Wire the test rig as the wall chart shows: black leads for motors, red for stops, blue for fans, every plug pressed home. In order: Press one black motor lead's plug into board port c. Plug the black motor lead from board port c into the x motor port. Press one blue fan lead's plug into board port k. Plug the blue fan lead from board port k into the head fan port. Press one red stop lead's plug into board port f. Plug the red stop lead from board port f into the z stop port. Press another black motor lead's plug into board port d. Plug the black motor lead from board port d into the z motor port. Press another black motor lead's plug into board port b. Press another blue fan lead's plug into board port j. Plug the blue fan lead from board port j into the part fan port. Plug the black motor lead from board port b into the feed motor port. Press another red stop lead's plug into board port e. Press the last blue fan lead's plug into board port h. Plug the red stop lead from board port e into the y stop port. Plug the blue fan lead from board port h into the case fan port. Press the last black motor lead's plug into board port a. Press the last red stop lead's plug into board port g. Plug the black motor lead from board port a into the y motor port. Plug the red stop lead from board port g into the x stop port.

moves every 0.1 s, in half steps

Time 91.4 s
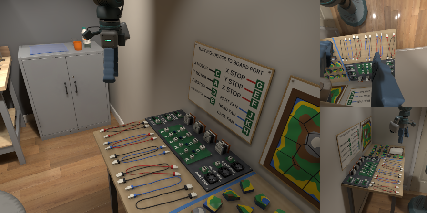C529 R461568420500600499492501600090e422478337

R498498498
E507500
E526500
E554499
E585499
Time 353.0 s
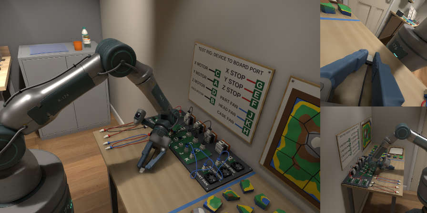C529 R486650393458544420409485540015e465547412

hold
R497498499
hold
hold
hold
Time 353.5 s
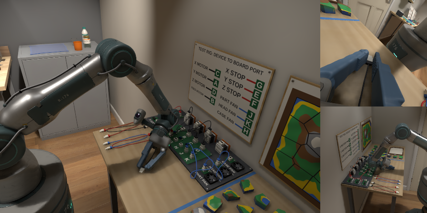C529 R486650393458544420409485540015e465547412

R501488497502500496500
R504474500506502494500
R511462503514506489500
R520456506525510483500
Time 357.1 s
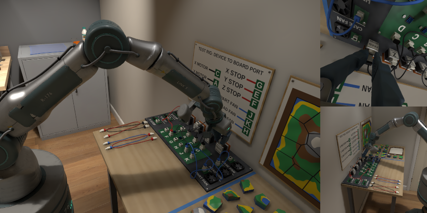C529 R568636424536588531438497578015e465529382

R497506500
R497504500
R497504500
R498502499
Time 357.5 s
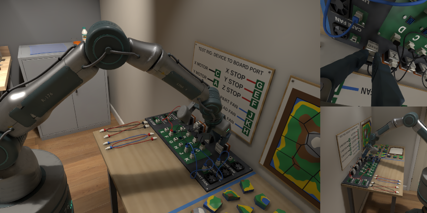C529 R567637425536588531438497578015e466530383

R498506499
R498506499
R498508499
hold
hold
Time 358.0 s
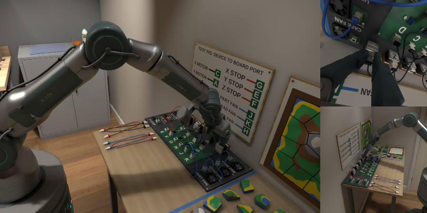C529 R567637424536588531438498578015e466530383

hold
R498510499
R498512499
R498514499
hold
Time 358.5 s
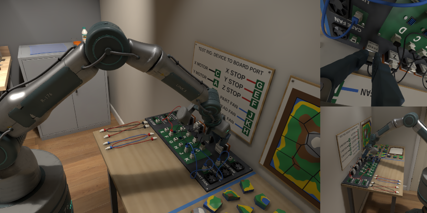C529 R567638424537588531438498578015e466530383

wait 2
R498514499
R500516500
R500518500
hold
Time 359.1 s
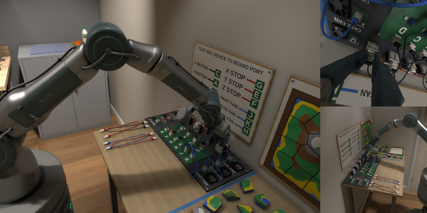C529 R567638424537588531438498578014e467531383

hold
R500516500
hold
hold
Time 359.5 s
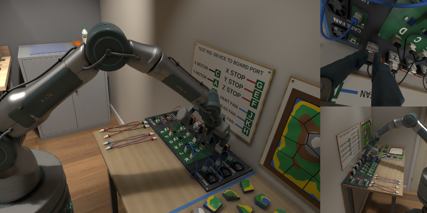C529 R568639424536588531438498578014e467531383

R498512499
hold
R500518500499500504500
R500524500498500506500
R500528500
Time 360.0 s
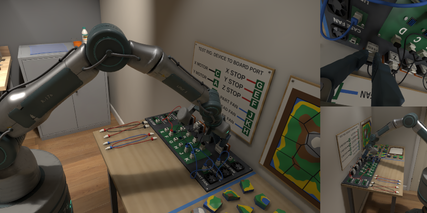C529 R568639424535588531438497578014e467531383

R500530500
R500530500497500503500
hold
hold
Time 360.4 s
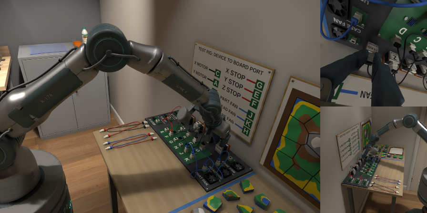C529 R568639424536588531438497578015e467532383

R498512499
R497498497499500502500
R497494497
R496492499500500500510
